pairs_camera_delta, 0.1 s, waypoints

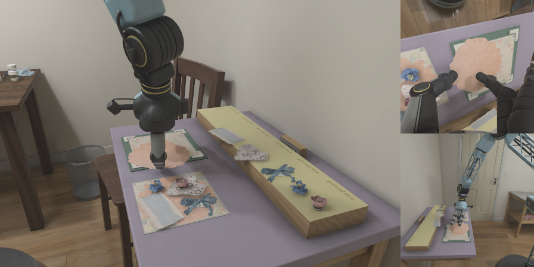R -99 41 705, -6 73 69, -8 -69 72, 41, tips 0 -34 176, 30 125 157, 0 30 178, -30 123 158. Base. Camera 373, 1 -91 -42

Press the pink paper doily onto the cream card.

position x=+3 y=-2 z=+10 rotation rx=+1.1 ry=-0.3 rz=-0.8 grip=-16 thumb thumb_x=+0 thumb_y=+21 thumb_z=-6 index index_x=+0 index_y=+0 index_z=+0 middle middle_x=+0 middle_y=+0 middle_z=+0 ring ring_x=+0 ring_y=+1 ring_z=-1 | base forward=+0 left=+0 turn_left=+0.0
